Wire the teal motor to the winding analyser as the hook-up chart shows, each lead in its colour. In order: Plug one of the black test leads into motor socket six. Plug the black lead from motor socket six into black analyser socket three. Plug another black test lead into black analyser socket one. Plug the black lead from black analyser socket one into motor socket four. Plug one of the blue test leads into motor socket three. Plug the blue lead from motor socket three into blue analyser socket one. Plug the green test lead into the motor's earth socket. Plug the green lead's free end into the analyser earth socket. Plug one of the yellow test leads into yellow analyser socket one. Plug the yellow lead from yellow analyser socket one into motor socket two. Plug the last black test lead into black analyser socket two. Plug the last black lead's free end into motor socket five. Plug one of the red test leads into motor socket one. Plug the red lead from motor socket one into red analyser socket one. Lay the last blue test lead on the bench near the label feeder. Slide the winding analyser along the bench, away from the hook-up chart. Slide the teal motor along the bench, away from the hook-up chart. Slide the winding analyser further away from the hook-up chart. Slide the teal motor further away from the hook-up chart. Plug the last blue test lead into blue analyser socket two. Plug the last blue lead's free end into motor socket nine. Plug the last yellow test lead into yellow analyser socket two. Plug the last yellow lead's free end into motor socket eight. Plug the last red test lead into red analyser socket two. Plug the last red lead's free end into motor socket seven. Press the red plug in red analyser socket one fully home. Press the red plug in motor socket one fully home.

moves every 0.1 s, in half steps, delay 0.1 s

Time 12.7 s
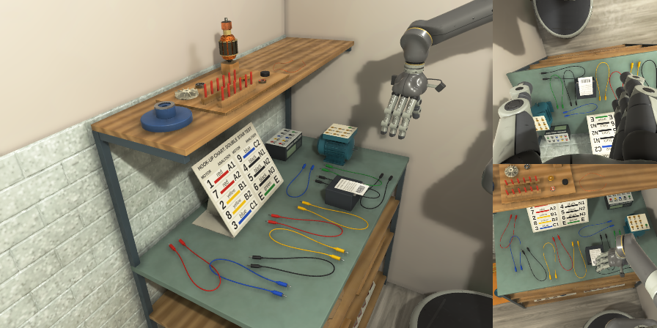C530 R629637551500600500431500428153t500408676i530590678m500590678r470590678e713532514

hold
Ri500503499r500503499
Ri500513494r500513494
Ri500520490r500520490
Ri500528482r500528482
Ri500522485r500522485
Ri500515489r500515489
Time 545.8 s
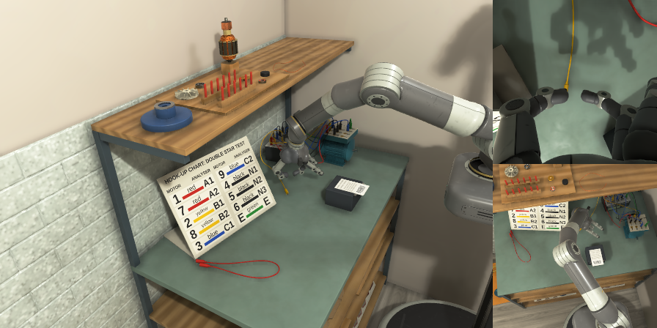C530 R533711587496597524597499524020t500477657i530625657m500521660r470625657e586594504

R485538489485510492500
R494526497492504497500
hold
R497500500499500501500
hold
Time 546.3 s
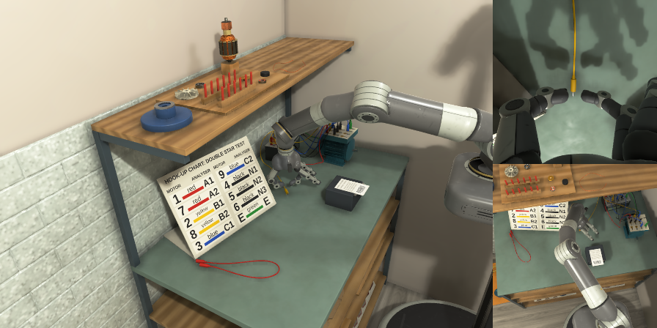C530 R530718584503599515598495517020t500477657i530625657m500521660r470625657e584601509

hold
R500514506
R498530513
R499536514
R498532510
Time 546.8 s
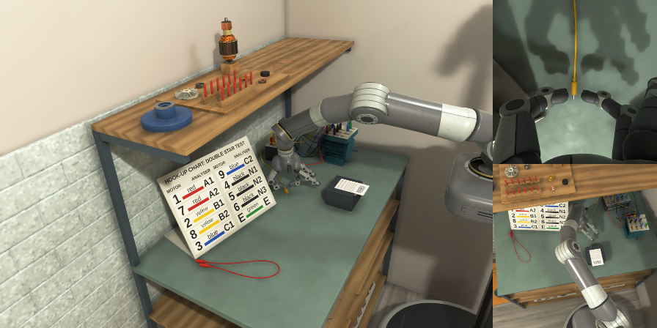C530 R530722586503599514598495517020t500477657i530625657m500521660r470625657e583605511

R501526504
R499518501
R499510501
hold
hold
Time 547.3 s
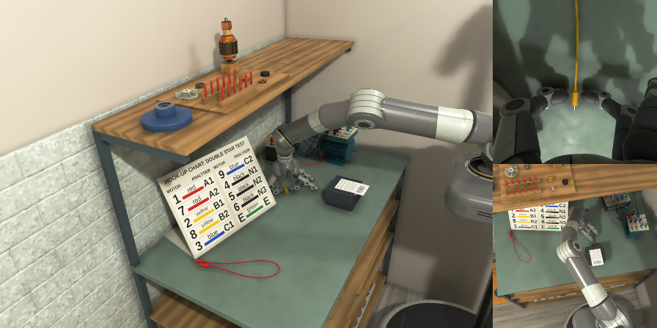C530 R530727587502599514599495517020t500478657i530625657m500521660r470625657e583608513

Rt500504501m500495500
hold
hold
Rt500503500m500495500
Rt500503501
Rm500495500
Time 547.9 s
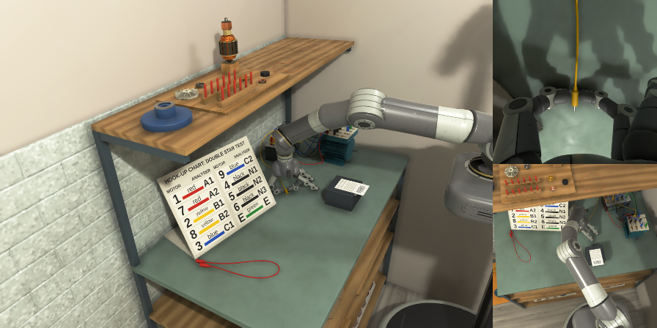C530 R529727587502599514599496517010t500482657i530625657m500515660r470625657e583608513

Rt500503500m500500501
Rt500503498i500498502m500493496r500499501
R503504500t500508494i500493506m500483489r500495504
Rt500514491m500475482r500491507
Rt500513492i500492506m500478485r500492507
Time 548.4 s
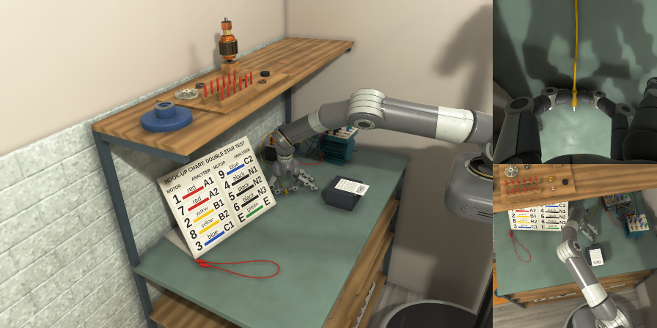C530 R530727587502599514599495516004t500484656i530621660m500511659r470622660e583608513

Rt500513493i500492506m500479487r500492506
Ri500492506m500478487r500492506
Ri500492505m500478486
Rt500514492i500492505m500477485r500492506
R501494501503500503500i500492505
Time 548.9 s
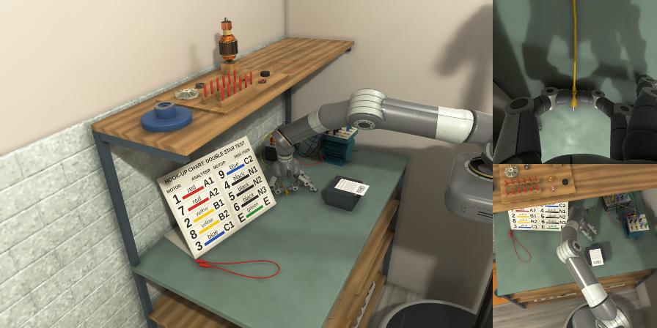C530 R530727587503599514598495517003t500484657i530611668m500511659r470617664e583608513

R508474506505498506500t500515491i500492505m500476484
R521452514511498512500i500492505r500492505
R541436527518498516500i500494503r500494504
R558430536523498519500r500494503
R566430542526498520500r500494503
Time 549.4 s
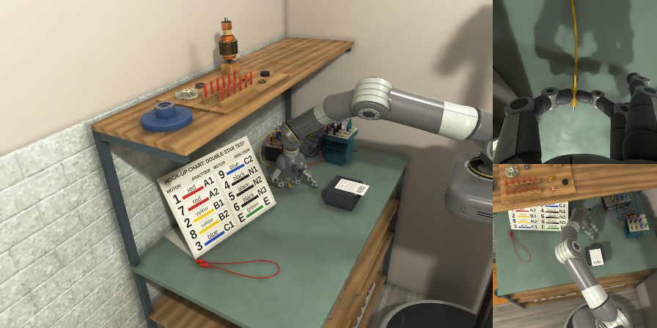C530 R536716592493597525598502518003t500485657i530598675m500511659r470607671e588590507

R567432547526498520500i500498501
R563434548528500518500i500497501r500494503
R559436546528502518500r500494503
R552438542528502515500
R548436543530502515500
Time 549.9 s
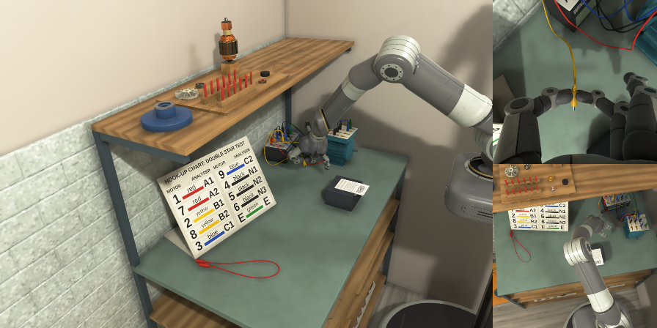C530 R553697605476584548596516521003t500485657i530595676m500511659r470598675e605565514

R541434541532504514500r500497501
R539430543536504513500e554460524
R539430540539504510500
R542430540541506509500
R551432543542506507500
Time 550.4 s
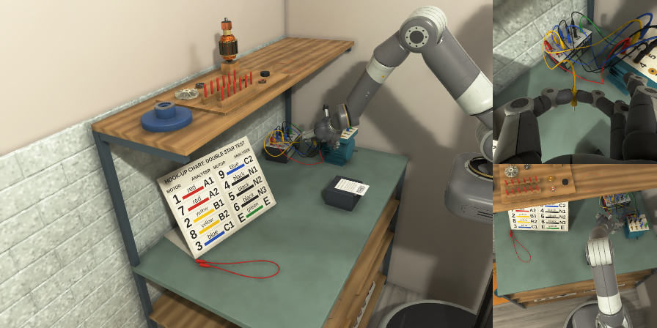C530 R565677617469561573595519524003t500485657i530594676m500511659r470594676e620554521

R558436545542506505500
R566442545542506502500
R576452547541506500500
R584464550540504499500
R587482553540504496500
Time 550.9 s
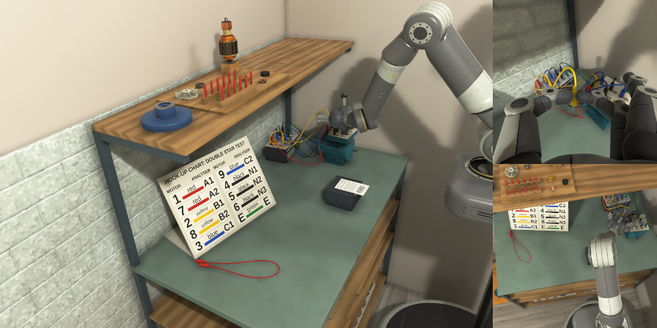C530 R583660630471528592596512526003t500485657i530594676m500511659r470594676e620555524

R583510554538502497500
R570540550534502496500
R549566542526502495500
R527576532517500498500
R512570522
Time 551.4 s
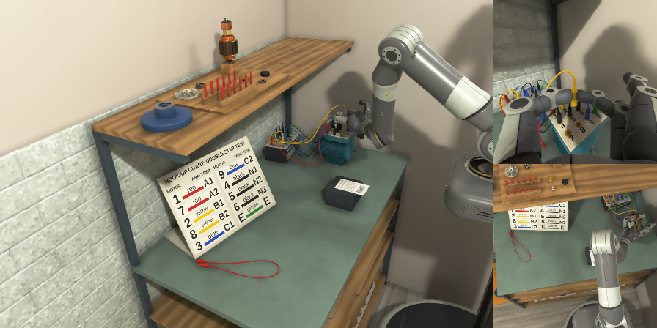C530 R602668642473502596596501527003t500485657i530594676m500511659r470594676e606579541

R504550513
R501522504500502500500
hold
R500500500
hold
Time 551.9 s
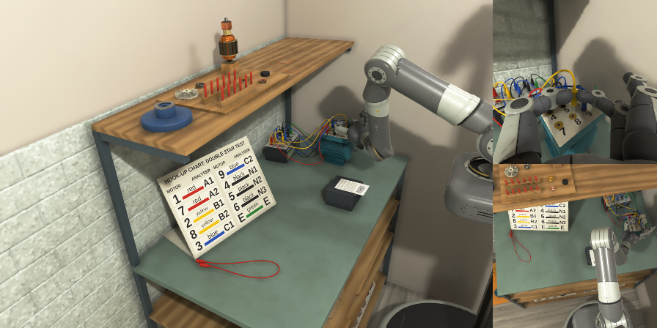C530 R602677645474500596596500526003t500485657i530594676m500511659r470594676e604586544

hold
hold
hold
R499512496
R497522494
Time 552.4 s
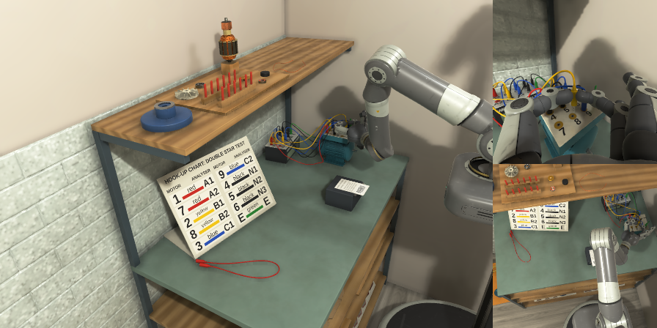C530 R602677645474500596596500526003t500485657i530594676m500511659r470594676e603586544

R496520498
R497512506
R500508508
R498508507
R501508499
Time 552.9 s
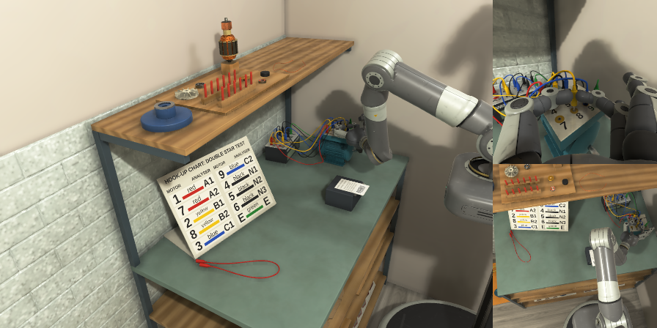C530 R602681646474500596596500526003t500485657i530594676m500511659r470594676e602590545

R506508489
R505508487
R500510494
R500512497
R500512500
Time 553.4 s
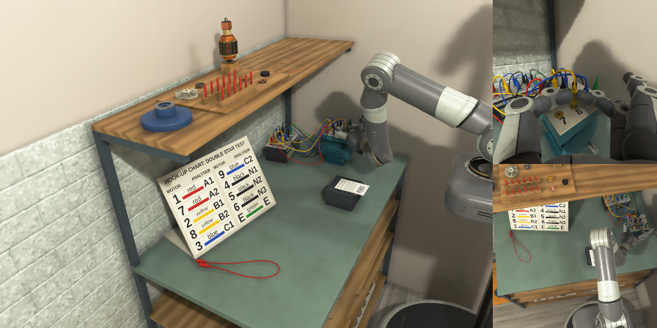C530 R602683644474500596596500526003t500485657i530594676m500511660r470594676e602592546

hold
hold
hold
R500502500t500511494m500481488
R500500500t500504498m500493496
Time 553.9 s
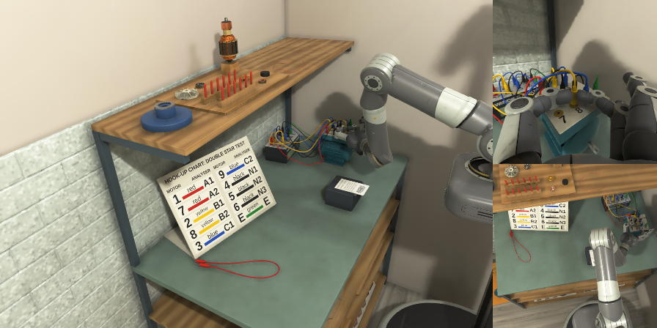C530 R602683644474500596596500526003t500485657i530594676m500511660r470594676e602592546

R500498500t500499500m500501500
R500496500t500498500m500502500
R500482500t500496500m500503500
R500468500t500496500m500504500
R500474500
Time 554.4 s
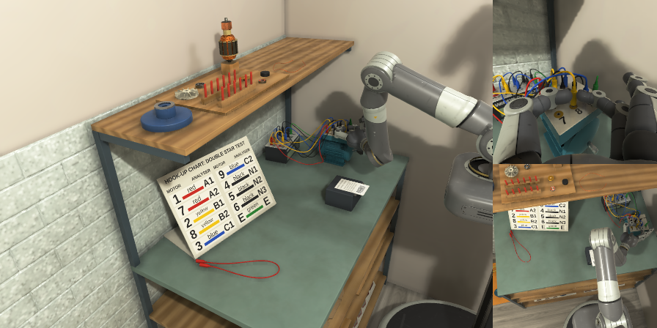C530 R602681644474500596596500526008t500482657i530594676m500513660r470594676e603588545

Rt500499500i500515492m500503500r500515492
Ri500517491m500502500r500520489
R500500500i500517490r500522486
Rt500505501i500519486m500495500r500519486
hold
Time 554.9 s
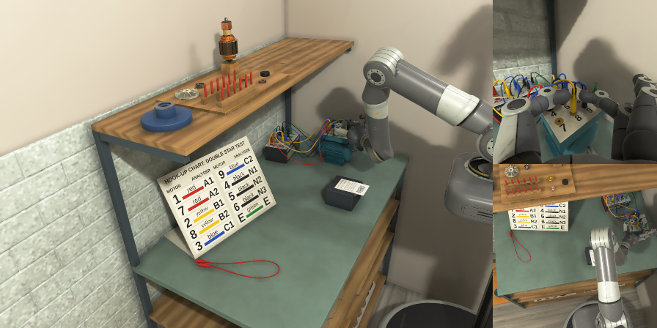C530 R602679644474500596596500526014t500480657i530610668m500517660r470612667e603587544

Rm500495500
Rt500504500m500495500
Rt500504500m500495500
Rt500504500i500501499m500495500
R500502500t500504500
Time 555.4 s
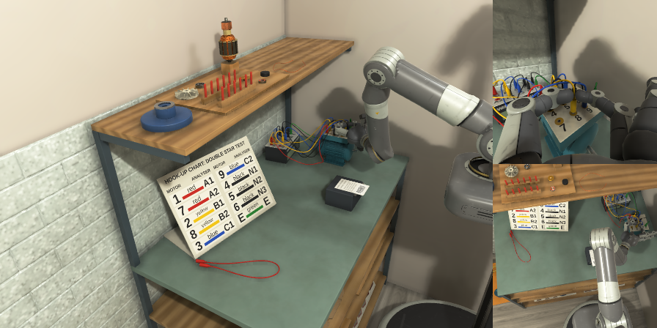C530 R602679644474500596596500526000t500486658i530624657m500510660r470624657e603587544

R500508500t500500499m500499499
R501514499t500503497i500497503m500493496r500498502
R501518499t500504497i500495504r500495504
R500520497i500494505m500491495r500494505
R502528496t500506497i500493506m500491495r500493505
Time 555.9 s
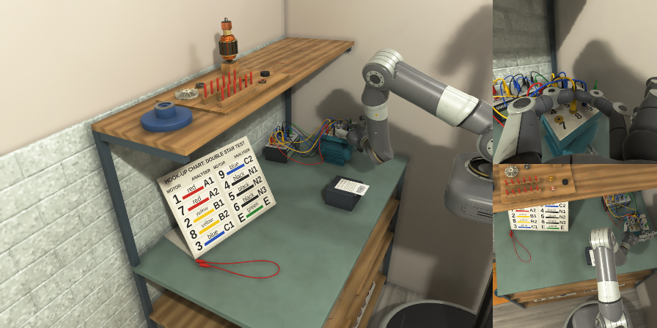C530 R602680644474499596596500526000t500487659i530621660m500508661r470621660e602590545

R502534496i500495504m500490494r500495504
R502528496t500507496i500494504m500489494r500495504
R500528494i500496503r500496503
R499528496t500508495i500497502m500488492r500496503
R494528497
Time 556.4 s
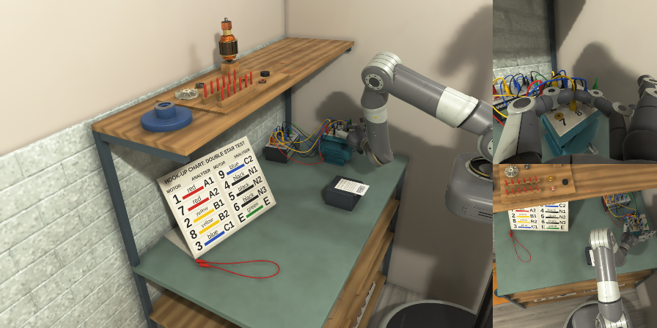C530 R603681644474498596596501526000t500486659i530613666m500508661r470614665e602591546

R497528500t500509495i500497502m500486492r500497502
R500528503
R501528501t500510494i500497502m500485490r500497502
R506526500
R503518500i500497502m500484489r500497502
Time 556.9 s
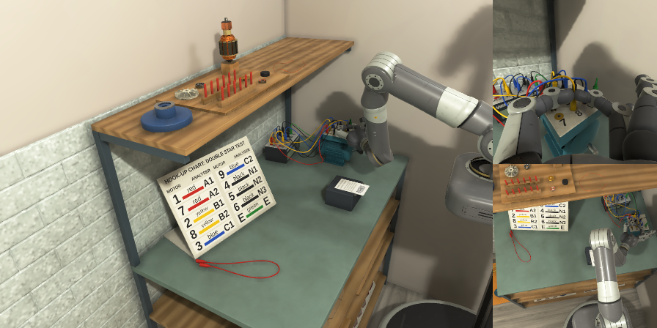C530 R602681644473498596596501527000t500487659i530610668m500508661r470610668e602591546

R500510497t500511493i500497502m500483489r500497502
R499508499
Rt500512493i500497502m500481488r500497502
hold
Rt500513492i500497501m500480486r500497501
Ri500498501r500498501
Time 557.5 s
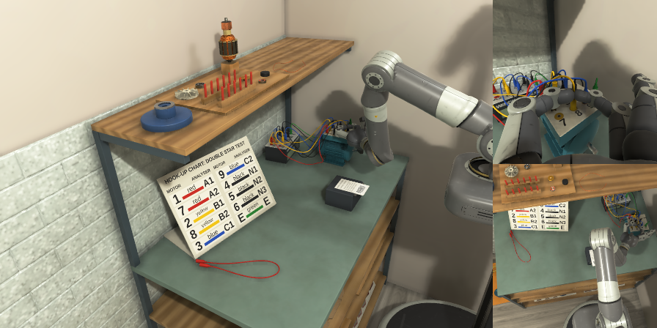C530 R603681644474500596596501526000t500487659i530604671m500508661r470604671e602590545

R500502500t500508494i500504497m500487490r500504497
R500496500t500498498i500513491m500501496r500513492
R500494500t500491501i500519487m500511499r500516489
Rt500489501i500516488m500513499r500514490
Rt500491500m500512501r500510492
Rt500496499m500505500
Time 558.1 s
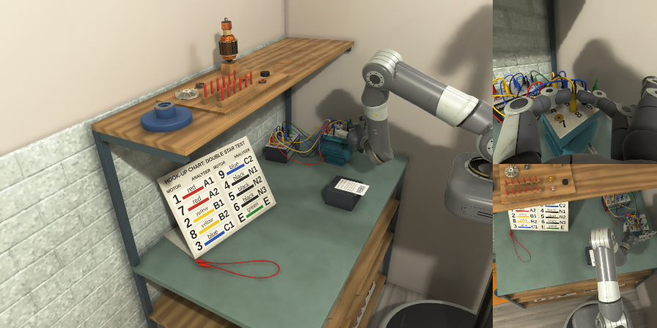C530 R603680644474500596596500526015t500479659i530623659m500518660r470620661e603589545

R502500490i500505496
R507496478i500505496
R510494461e491494481
R514492447m500500501
R518490434
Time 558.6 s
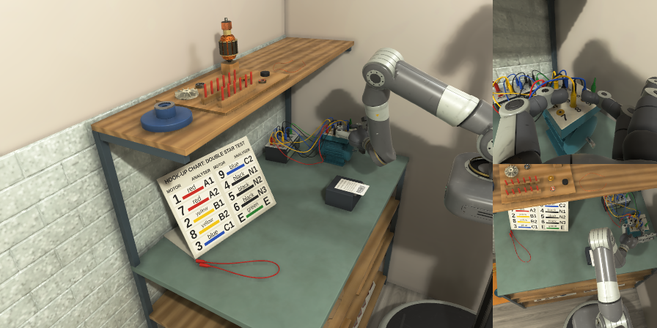C530 R604680638474500596596500526021t500477657i530624658m500521660r470624657e601587541

R518488431
R512494457
R503498486
hold
hold
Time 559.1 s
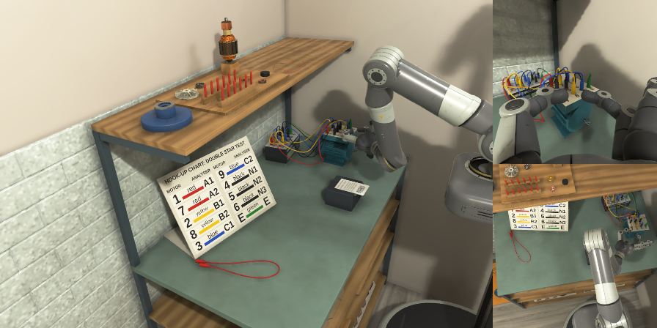C530 R607678626474501596596500526021t500477657i530625657m500521660r470624657e600585537

R490496477
R477492451500498500500
R453494432500494500500
R435502421500490503500
R424508420498484504500
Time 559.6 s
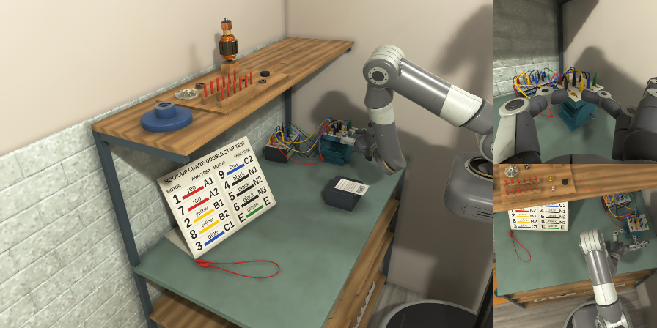C530 R600677614470501596596501530021t500477657i530625657m500521660r470624657e597582527

R421510423499478501500
R421512426497476500500e489500464
R420512427496474501500
R418510429496474501500
R418510429496472501500
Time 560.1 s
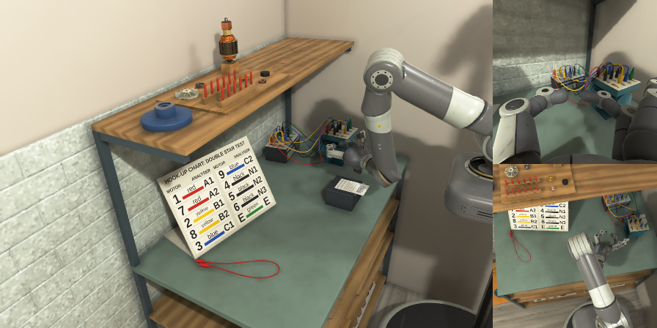C530 R577680593451503587587503549021t500477657i530625657m500521660r470624657e594582516

R418510429494472500500
R420510427494472500500
R420508427494472500500
R420508427494470500500
R421504429493470498500
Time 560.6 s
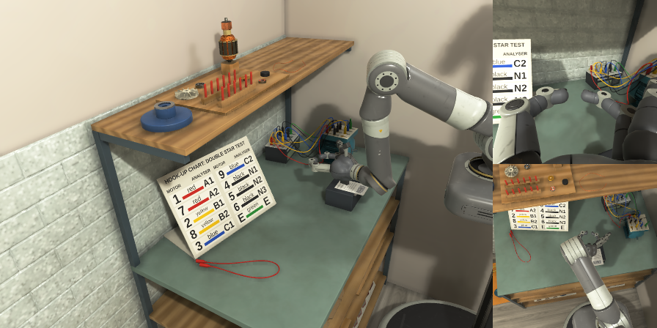C530 R554682572430507571572506570021t500477657i530625657m500521660r470624657e593580508

R421502429494470497500
R420500427493470498500
R421502426492470497500
R421498426492470494500
R423496425492472494500
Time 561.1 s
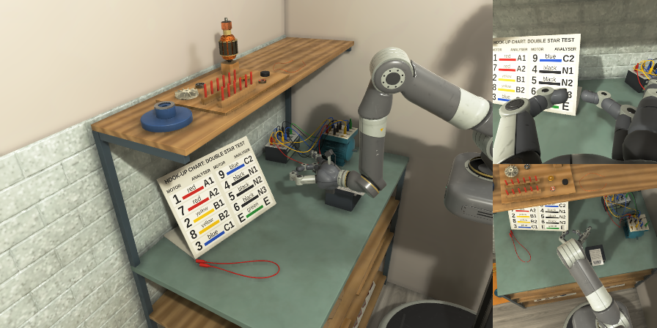C530 R531683551414512549550510586021t500477657i530625657m500521660r470624657e595576504

R423496425490472495500
R423498425490472495500e506488480
R423496425490474495500e507490478
R423496425489476494500e506490480
R423496422490476493500e504492483
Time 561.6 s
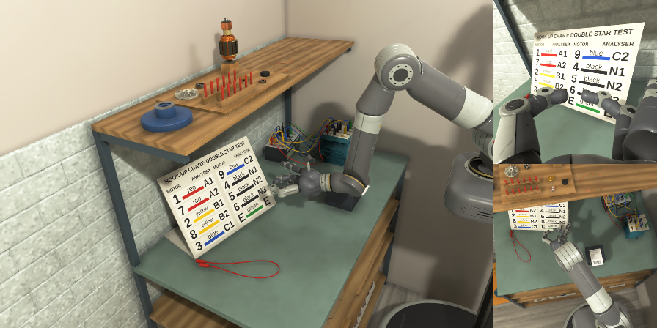C530 R509683529405519525528516595021t500477657i530625657m500521660r470624657e596574499

R424496423490478493500e501498486
R424498423489480494500e498504486
R421500423489482494500e495510486
R421500423490482493500e492512486
R423500422490482493500e489516485
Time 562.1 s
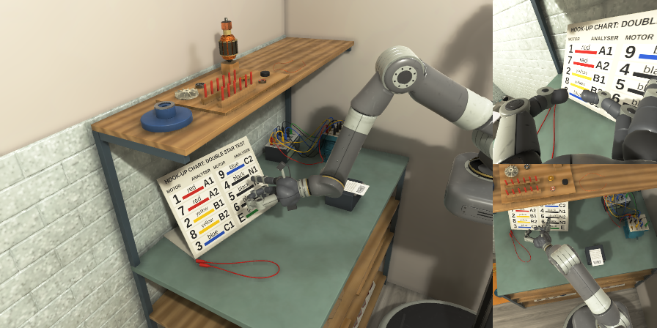C530 R489682509403524506512524596021t500477657i530625657m500521660r470624657e596575495

R423500422489484494500e485524487
R421502423490486495500
R421504423490488495500
R421506423490488495500
R421506426490488495500e476548489
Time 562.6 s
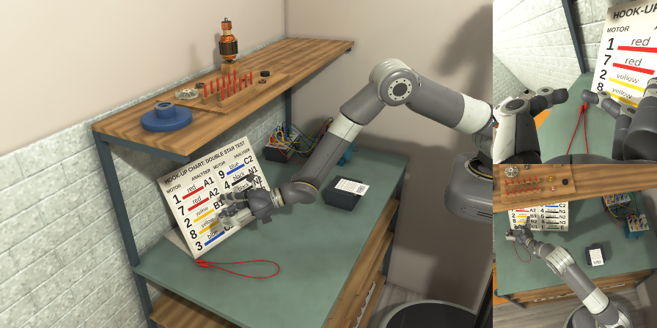C530 R467683486405529489499532595021t500477657i530625657m500521660r470624657e591583491

R421508429492488494500e477554486
R422510430490488495500e475564493
R423512437490490495500
R427514450494494497500
R435514462
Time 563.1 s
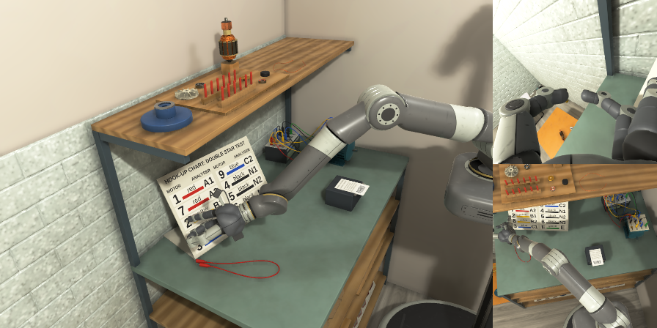C530 R443685464408531476490541591021t500477657i530625657m500521660r470624657e583604489

R451512477497500500500
R466512493
R472516514
R473524527
R475524531
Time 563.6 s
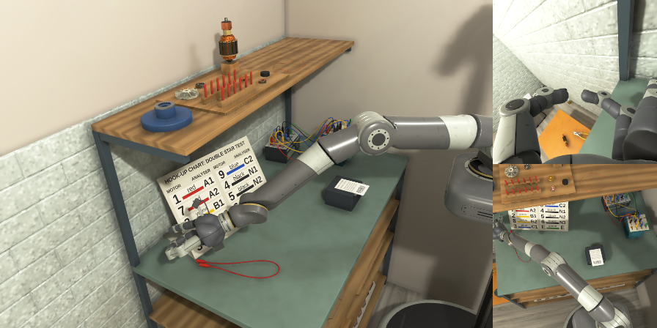C530 R431689461408531475490542590021t500477657i530625657m500521660r470624657e580621491

R479520527
R484516521
R488512516
R494506511
hold
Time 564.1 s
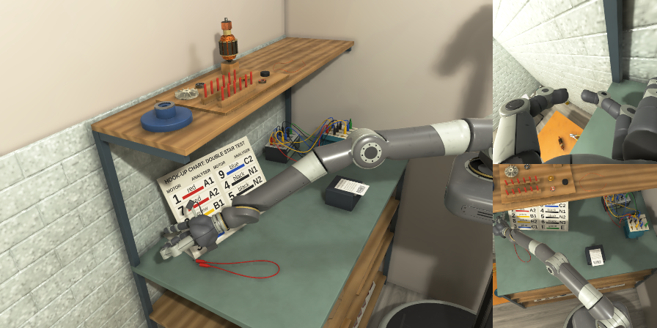C530 R426694467408531475490542590021t500477657i530625657m500521660r470624657e579632495

hold
hold
R504500504
R508500509
R514500515
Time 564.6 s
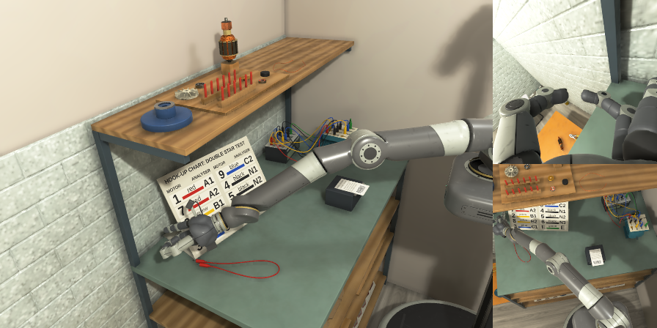C530 R427694467408531475489542590021t500477657i530625657m500521660r470624657e579630495

R518500516e500466506
R522498521500498500500e501462513
R526498522500494500500e503462521
R529500528500494500500e504464528
R533500527500494500500
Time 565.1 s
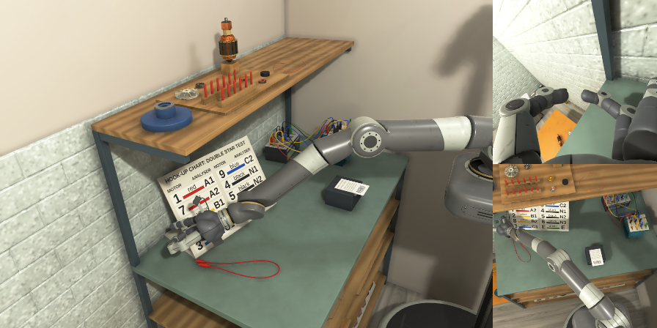C530 R433694473409531473487542590021t500477657i530625657m500521660r470624658e580620500

R536500527500494500500r500501499
R538500527501492499500
R540500529501492499500
R541498527499492499500
R543500526499492499500r500502498
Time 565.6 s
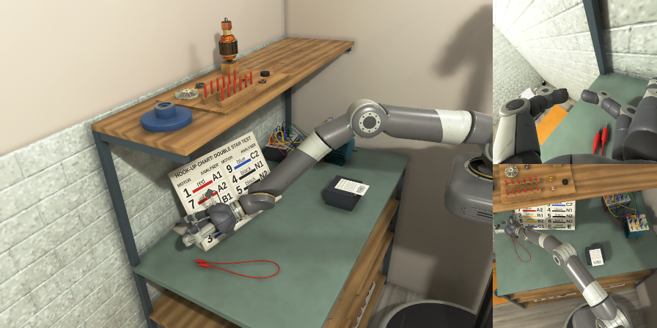C530 R442694480410531468483541589021t500477657i530625657m500521660r470624658e581612507

R543500529500492500500
R543500526500492500500e512472527
R543500523500492500500e510474523
R540500520500492500500
R539500521500494500500
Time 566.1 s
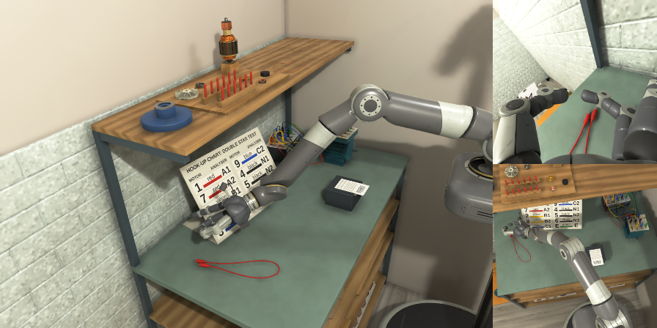C530 R455694487413531461476542588021t500477657i530625657m500521660r470625657e585602517

R533500521500494500500
R530500515
R526500514499496499500
R524500511499496499500
R519500512500496500500
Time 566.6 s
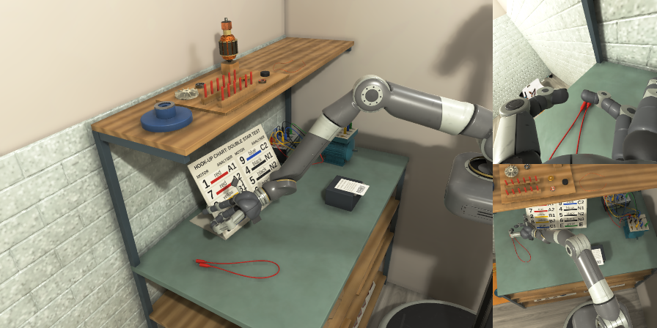C530 R463694491415531458473542587021t500477657i530625657m500521660r470625657e588599522

R514500509
R507500505
hold
hold
R496498493
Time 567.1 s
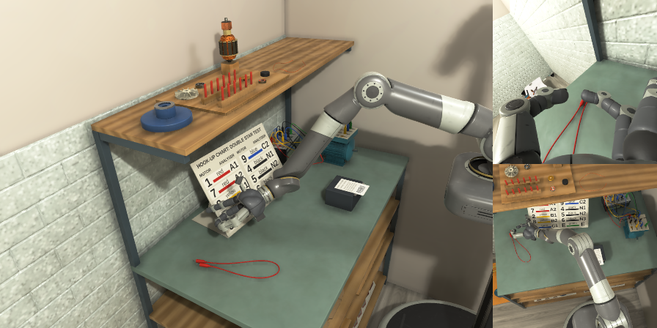C530 R466694493415531456471542586021t500477657i530625657m500521660r470625656e589598525

R494496481
R501486466r500500501
R513476455e505468473
R530466450e511454471
R539464454
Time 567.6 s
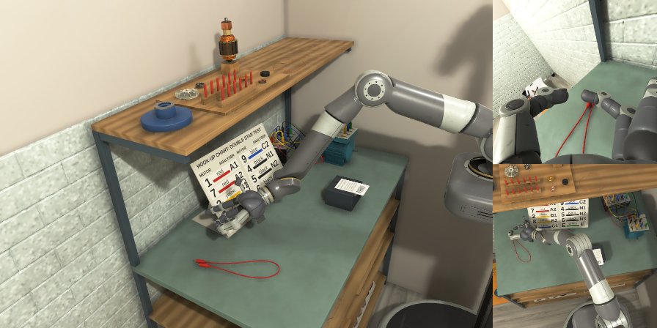C530 R467691486415531457471542586021t500477657i530625657m500521660r470626656e589595521

R527476473
hold
hold
R497500500500498500500
R500498500
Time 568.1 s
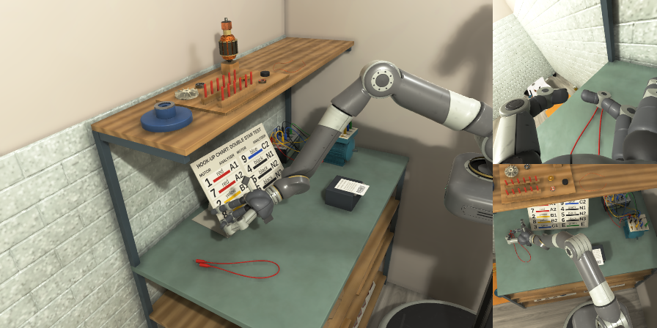C530 R472687480415531457471542586021t500477657i530625657m500521660r470624658e591588518

hold
R501500499503500500500
R510492491512500508500
R519484485526498514500
R520492487547498522500
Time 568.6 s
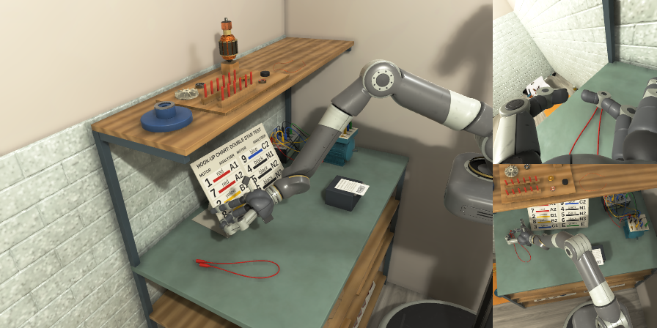C530 R473685479415531458469535589021t500477657i530625657m500521660r470624658e592584515

R513506488564498528500e495482415
R506516492570502523500e496488395
R502518493572510516500
R499520496572512507500
R497520497571512500500
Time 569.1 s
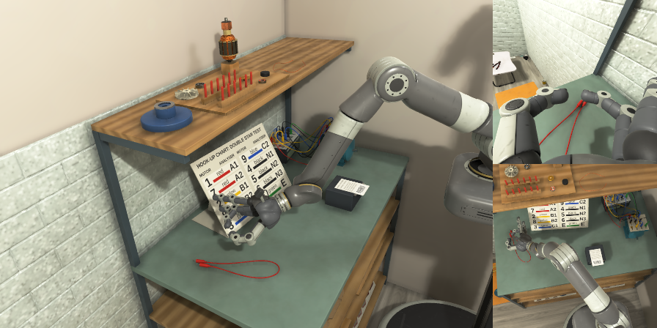C530 R476687477409533476468478592021t500477657i530625657m500521660r470624658e592581494

R494520497568510494500
R495518494567508490500e526522362
R493516495566504483500e531534360
R492514494568500476500e537546366
R492512494568492470500e536548388
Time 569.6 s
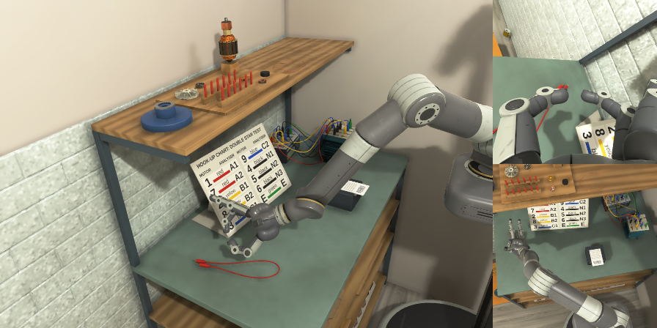C530 R474694477411546508466425557021t500477657i530625657m500521660r470624658e599588454

R490512493565484467500
R492512497561474460500
R493514501557464456500
R495514510550456457500
R497514508541450456500
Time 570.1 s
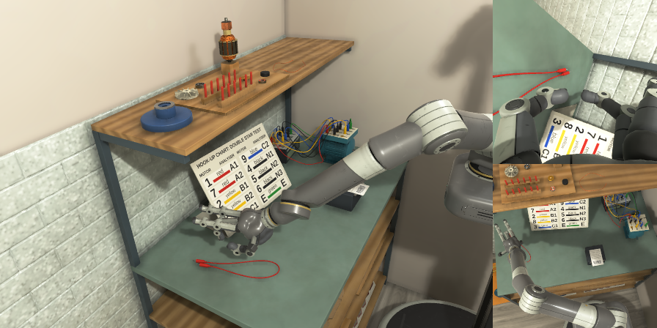C530 R472698477427565520433426496021t500477657i530625657m500521660r470624658e599592450

R500510508534446460500
R501508510528444463500
R502508511524442467500
R501508513520440468500
R504510513518438470500
